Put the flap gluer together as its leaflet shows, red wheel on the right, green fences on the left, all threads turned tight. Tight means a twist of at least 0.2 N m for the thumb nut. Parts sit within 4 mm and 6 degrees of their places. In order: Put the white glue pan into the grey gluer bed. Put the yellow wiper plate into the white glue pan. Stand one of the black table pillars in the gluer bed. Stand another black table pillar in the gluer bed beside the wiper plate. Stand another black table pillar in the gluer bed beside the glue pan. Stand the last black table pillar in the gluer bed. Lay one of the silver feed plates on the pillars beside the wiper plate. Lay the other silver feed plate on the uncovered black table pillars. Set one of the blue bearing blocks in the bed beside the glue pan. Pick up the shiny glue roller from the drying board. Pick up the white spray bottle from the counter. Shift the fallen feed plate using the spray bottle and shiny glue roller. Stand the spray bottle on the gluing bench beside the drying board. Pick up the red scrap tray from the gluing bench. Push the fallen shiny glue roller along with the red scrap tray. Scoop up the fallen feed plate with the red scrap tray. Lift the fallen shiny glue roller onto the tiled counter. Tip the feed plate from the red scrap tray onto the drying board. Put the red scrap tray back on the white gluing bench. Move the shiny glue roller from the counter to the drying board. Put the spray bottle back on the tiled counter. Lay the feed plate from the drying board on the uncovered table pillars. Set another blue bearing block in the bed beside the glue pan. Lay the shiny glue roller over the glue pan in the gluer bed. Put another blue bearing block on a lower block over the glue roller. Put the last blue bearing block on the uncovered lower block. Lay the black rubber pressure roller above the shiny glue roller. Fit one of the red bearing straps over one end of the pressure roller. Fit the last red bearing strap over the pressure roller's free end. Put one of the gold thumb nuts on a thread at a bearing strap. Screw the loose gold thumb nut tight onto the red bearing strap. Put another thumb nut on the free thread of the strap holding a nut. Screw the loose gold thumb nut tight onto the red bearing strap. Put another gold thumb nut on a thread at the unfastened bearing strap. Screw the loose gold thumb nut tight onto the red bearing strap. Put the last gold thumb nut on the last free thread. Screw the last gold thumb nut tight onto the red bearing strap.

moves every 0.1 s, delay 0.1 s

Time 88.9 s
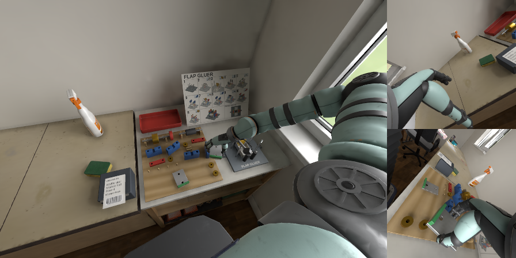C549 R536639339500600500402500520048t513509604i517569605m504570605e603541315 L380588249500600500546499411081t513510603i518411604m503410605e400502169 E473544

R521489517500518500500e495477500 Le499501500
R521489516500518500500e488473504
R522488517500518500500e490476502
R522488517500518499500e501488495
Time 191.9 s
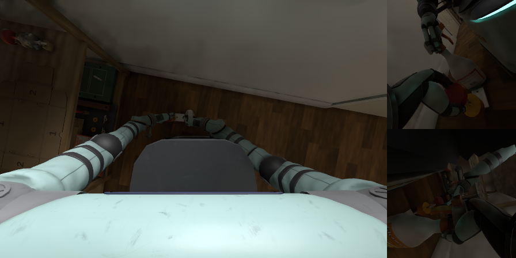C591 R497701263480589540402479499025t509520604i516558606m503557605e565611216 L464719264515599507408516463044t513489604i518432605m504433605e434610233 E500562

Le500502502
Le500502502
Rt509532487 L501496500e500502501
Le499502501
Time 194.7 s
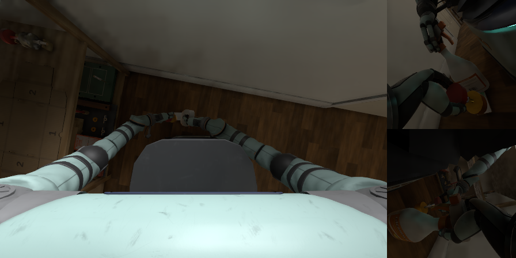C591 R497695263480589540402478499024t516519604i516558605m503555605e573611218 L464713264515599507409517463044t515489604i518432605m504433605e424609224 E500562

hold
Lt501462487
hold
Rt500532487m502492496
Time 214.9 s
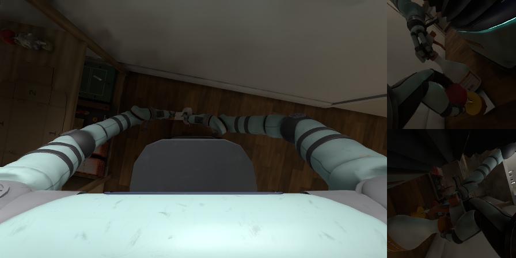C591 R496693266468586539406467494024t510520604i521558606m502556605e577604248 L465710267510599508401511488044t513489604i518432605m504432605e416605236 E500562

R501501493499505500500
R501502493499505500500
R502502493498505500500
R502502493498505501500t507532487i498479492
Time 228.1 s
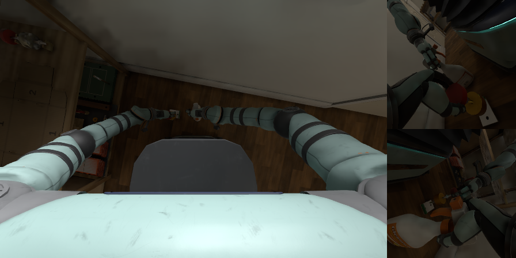C591 R504703272496595531400498492048t513509605i518570605m503570605e572603253 L465710267510599508401511488044t513489604i518432605m504432605e416605236 E500562

R501501499
R500501500
R499501500
hold
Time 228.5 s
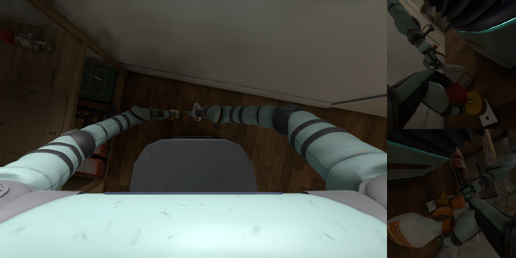C591 R504705273497595531401500489048t513509604i518570605m503570605e571603254 L465710267510599508401511488044t513489604i518432605m504432605e416605236 E500562

R500499499500500500500
hold
hold
hold
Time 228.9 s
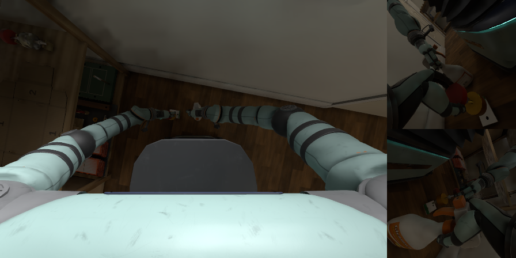C591 R504705273497595530401500489048t513509604i518570605m503570605e570603253 L465710267510599508401511488044t513489604i518432605m504432605e416605236 E500562

hold
hold
hold
hold
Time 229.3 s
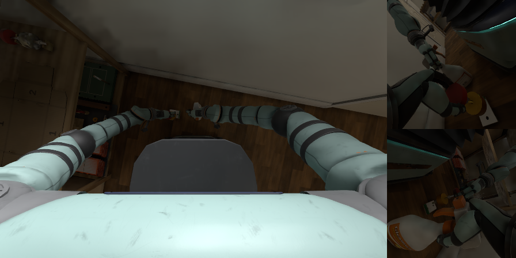C591 R504705273497595530401500489048t513509604i518570605m503570605e570603254 L465710267510599508401511488044t513489604i518432605m504432605e416605236 E500562

hold
Rt501500500
hold
hold
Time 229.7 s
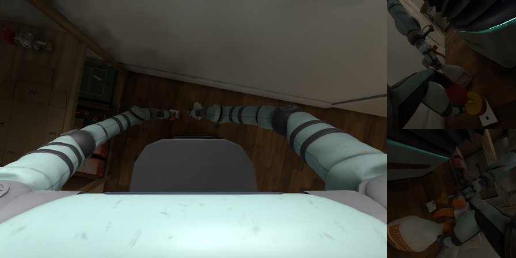C591 R504705273497595530401500489048t513509604i518570605m503570605e570603254 L465710267510599508401511488044t513489604i518432605m504432605e416605236 E500562

hold
hold
hold
hold
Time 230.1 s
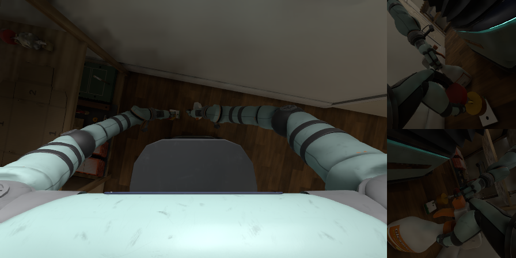C591 R504705273497595530401500489048t513509604i518570605m503570605e570603254 L465710267510599508401511488044t513489604i518432605m504432605e416605236 E500562

Rt499500500
hold
hold
hold
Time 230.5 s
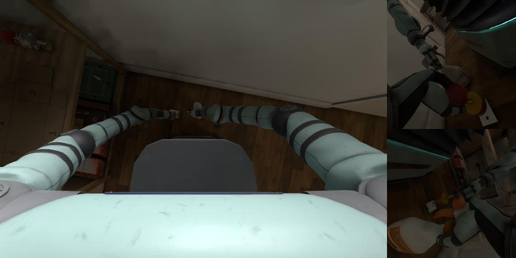C591 R504705273497595530401500489048t513509604i518570605m503570605e570603253 L465710267510599508401511488044t513489604i518432605m504432605e416605236 E500562

hold
hold
hold
hold
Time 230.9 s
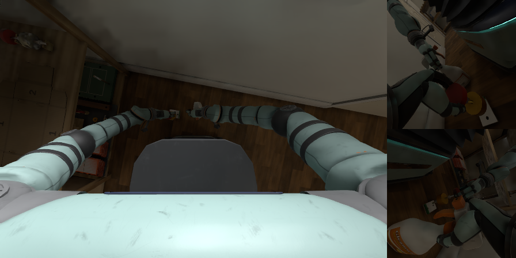C591 R504705273497595531401500489048t512509604i518570605m503570605e570603253 L465710267510599508401511488044t513489604i518432605m504432605e416605236 E500562

hold
hold
Rt500501500
hold
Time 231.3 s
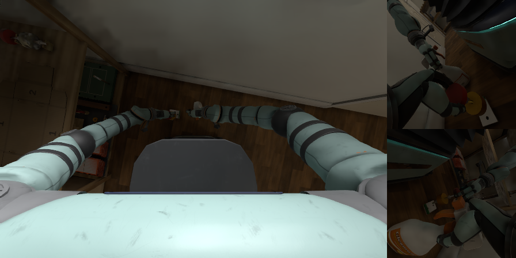C591 R504705273497595531401500489048t512509604i518570605m503570605e570603253 L465710267510599508401511488044t513489604i518432605m504432605e416605236 E500562

hold
hold
hold
hold
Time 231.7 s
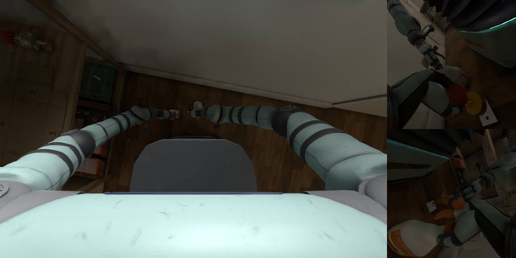C591 R504705273497595531401500489048t512509604i518570605m503570605e570603253 L465710267510599508401511488044t513489604i518432605m504432605e416605236 E500562

Rt501500500
hold
hold
hold
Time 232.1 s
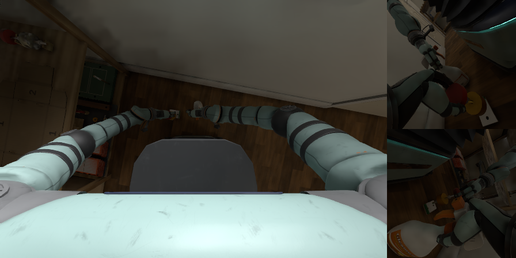C591 R504705273497595531401500489048t513509604i518570605m503570605e570603253 L465710267510599508401511488044t513489604i518432605m504432605e416605236 E500562

hold
hold
hold
R500496500500500500500t499500500
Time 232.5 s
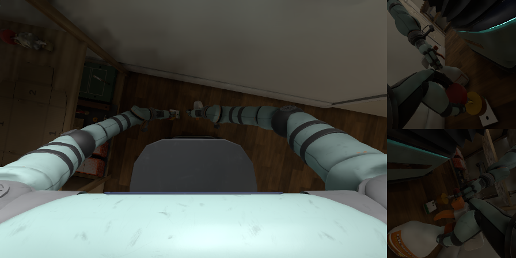C591 R504705272497595531401500489048t513509604i518570605m503570605e570603253 L465710267510599508401511488044t513489604i518432605m504432605e416605236 E500562

R500494500499500500500
R500495500497500499500
R500496500495500498500
R500497501494500498500
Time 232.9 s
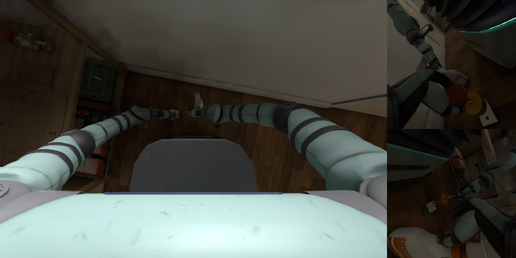C591 R504704273497596528401500489048t512509604i518570605m503570605e570602256 L465710267510599508401511488044t513489604i518432605m504432605e416605236 E500562

R500498502495500498500
R500500501496500498500
R500500501497500498500
hold
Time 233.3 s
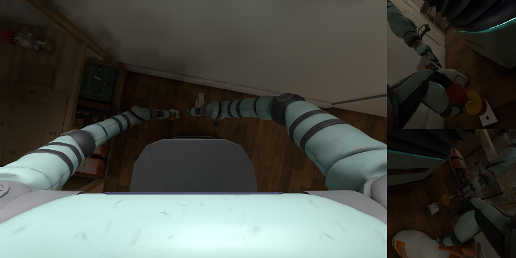C591 R504704273500598521401503489048t513509604i518570605m503570605e567599261 L465710267510599508401511488044t513489604i518432605m504432605e416605236 E500562

hold
hold
hold
hold
R499498496t499497500i500503500m500503500
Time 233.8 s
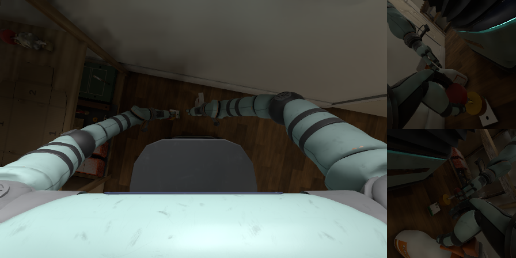C591 R504704273501598520401504489048t513509604i518570605m503570605e566599262 L465710267510599508401511488044t513489604i518432605m504432605e416605236 E500562

R499498492t499496500
R499498489t499496500
R499498489t500497500
R498495490t500498500
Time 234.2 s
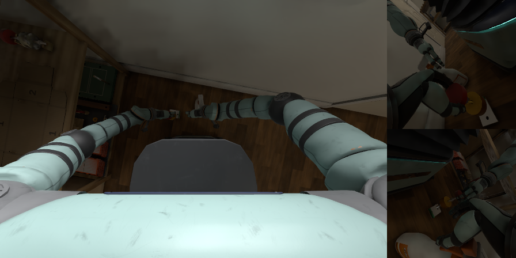C591 R504705269501598520401504489054t512506605i518572605m503573605e566599262 L465710267510599508401511488044t513489604i518432605m504432605e416605236 E500562

R498490492e498493511
R499485495e499488518
R499480498e500484521
R500477499t499500500e501483521
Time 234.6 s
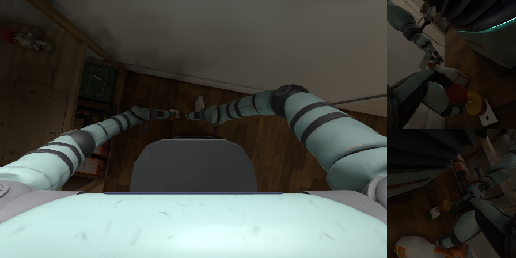C591 R503700266501598520401503489056t513504605i518573605m503573605e566596266 L465710267510599508401511488044t513489604i518432605m504432605e416605236 E500562

R501476500e502482520
R500477500t499501500e502483518
R500477500e501484517
R501477500t499501499e502483516
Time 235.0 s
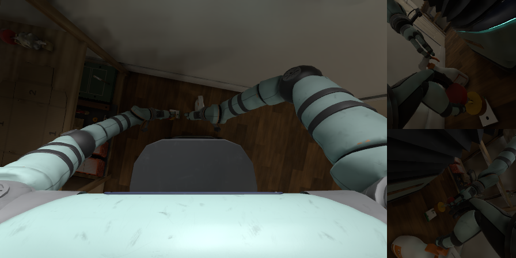C591 R503690266501598520401504489055t513505605i518573605m503573605e567588275 L465710267510599508401511488044t513489604i518432605m504432605e416605236 E500562

R501477502499500500500
R503479506497501500500t499501500
R506483510496502501500
R509488514495503501500t500500501
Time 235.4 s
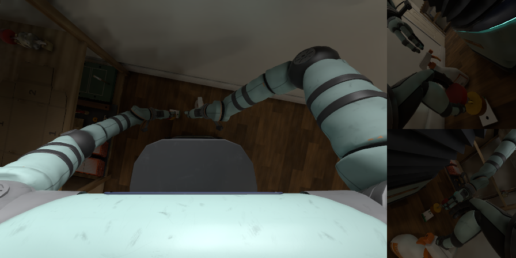C591 R504681268502599517401503490054t512506604i518573605m503573605e568580282 L465710267510599508401511488044t513489604i518432605m504432605e416605236 E500562

R509492515495503501500
R509494515495503501500
R509495514495503501500
R507496511496503501500
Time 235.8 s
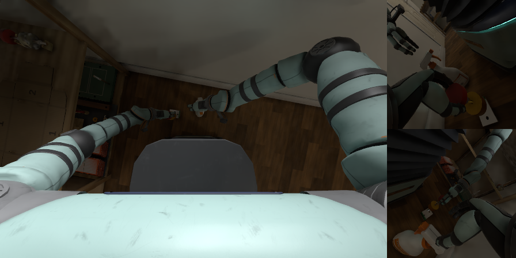C591 R508678275501600509400501495054t512506605i518573605m503573605e574576284 L465710267510599508401511488044t513489604i518432605m504432605e416605236 E500562

R505497508497502501500
R503498504
hold
hold
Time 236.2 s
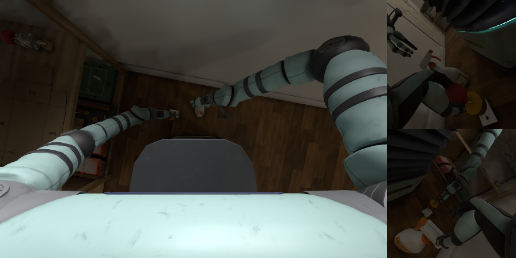C591 R510678278500600505400500497054t512506605i518573605m503573605e577575284 L465710267510599508401511488044t513489604i518432605m504432605e416605236 E500562

hold
hold
hold
R500498498 L500497498 B501500500
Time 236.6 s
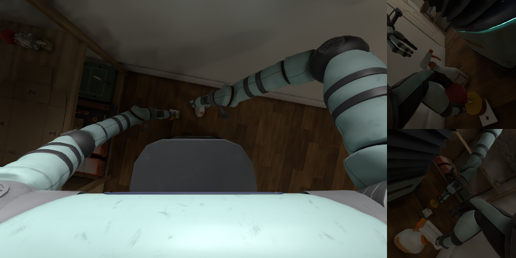C591 R510678277500600505400500497054t512506605i518573605m503573605e577575284 L465710267510599508401511488044t513489604i518432605m504432605e416605236 E500562

R500498496 L500497496 B503500500
R500498493 L500497493 B506500500
R500499490 L500498490 B510500500
R500499489 L500498488 B512500500
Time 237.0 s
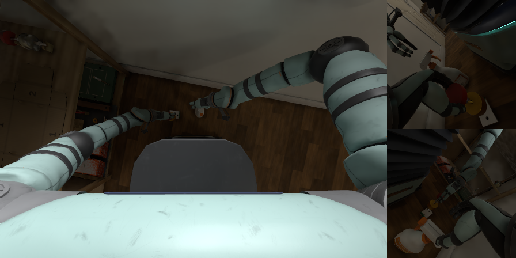C591 R510678276500600506400500497054t512506605i518573605m503573605e577575283 L465710265510599508401511488044t513489604i518432605m504432605e415605234 E500562

R500499488 L500497488 B513500500
R501498487 L500497487 B513500500
R501498488 L500497489 B512500500
R500499489 L500497491 B510500500
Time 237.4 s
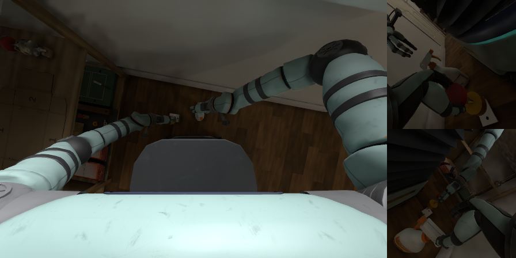C591 R510678270500600505400500497054t512506605i518573605m503573605e577576282 L465710259510599508401511488044t513489604i518432605m504432605e413605230 E500562

R500498493 L500497493 B507500500
R500498496e497500500 L500497496 B504500500
Re497499501 L500497498
hold
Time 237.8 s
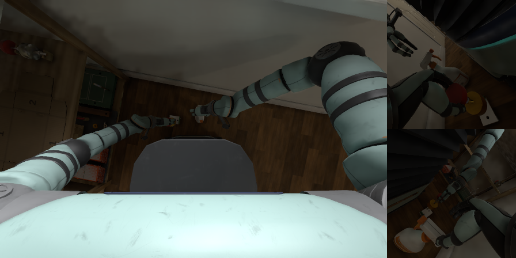C591 R510678267500600506400500497054t512506605i518573605m503573605e577577282 L465710257510599508401511488044t513489604i518432605m504432605e412605229 E500562

hold
hold
R501502501i500499500m500499500 L500497500
R501505502500499500500t501502500i500498500
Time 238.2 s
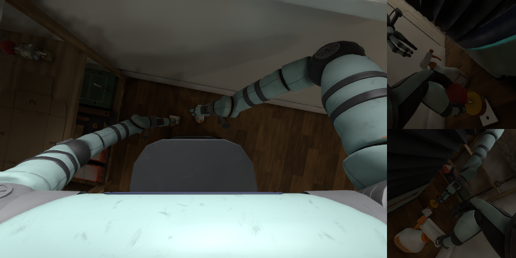C591 R510678268500600505400500497054t512506605i518573605m503573605e577577283 L465710257510599508401511488044t513489604i518432605m504432605e412605229 E500562

R502506503t501511499i500492499m501496499
R502507503t501500500i500499500m500499500
R502509503500499500500t500509499i500494500m500496500
R502510503t500496500i500504500m500501500
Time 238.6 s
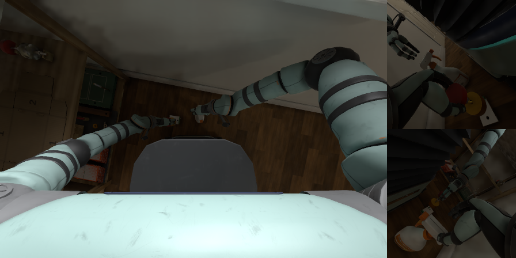C591 R511682269500600505400500496046t513511605i518568605m503570605e577579281 L465710257510599508401511488044t513489604i518432605m504432605e412605229 E500562

R501511502
R500512501
R501513499t500497500
R500513499
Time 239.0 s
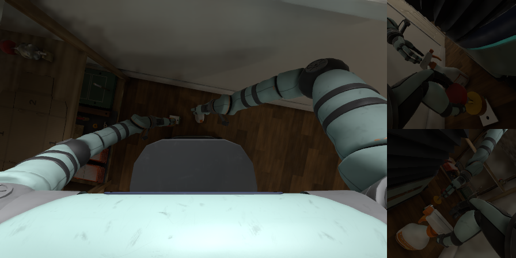C591 R511688270500600505400500495050t513508605i518571605m503571605e577584277 L465710257510599508401511488044t513489604i518432605m504432605e412605229 E500562

R500513499
R500512500
R500511500
R500511500
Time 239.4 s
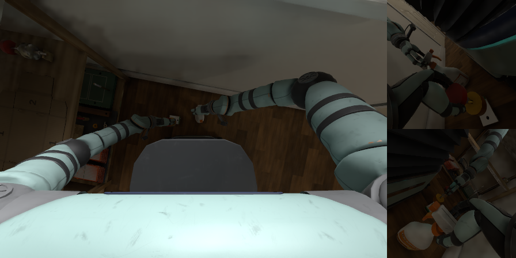C591 R511694270500600505400500495051t513507605i518571605m503571605e576590272 L465710257510599508401511488044t513489604i518432605m504432605e412605229 E500562

R500509500
R500507499
R500506499
R500506500
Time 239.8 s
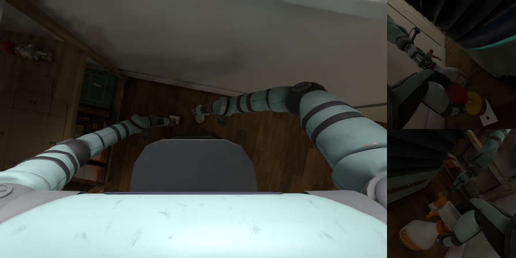C591 R511699270500600505400500495051t513507605i518571605m503571605e575594267 L465710257510599508401511488044t513489604i518432605m504432605e412605229 E500562

R501506499
R500504499
R500501499
hold
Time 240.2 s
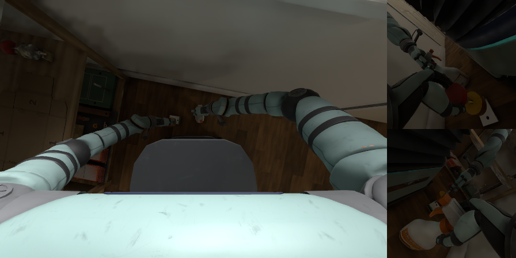C591 R511702270500600505400500495051t513507605i518571605m503571605e573597264 L465710257510599508401511488044t513489604i518432605m504432605e412605229 E500562

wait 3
R500500500t500501500i500499500
R500502500t500510499i500493500m500497500
R500503500t500502500i500497500m500498500
R500503500t500508499i500494500m500497500
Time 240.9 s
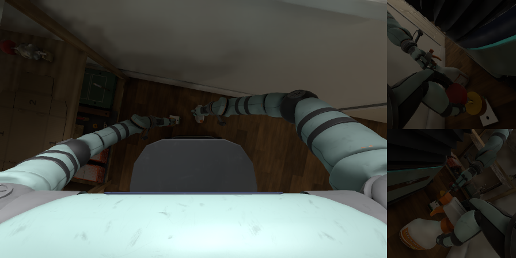C591 R511703270500600505400500495048t513509605i518570605m503571605e573598262 L465710257510599508401511488044t513489604i518432605m504432605e412605229 E500562

R501502499t500498500i500501500
R501502499i500501500
hold
hold
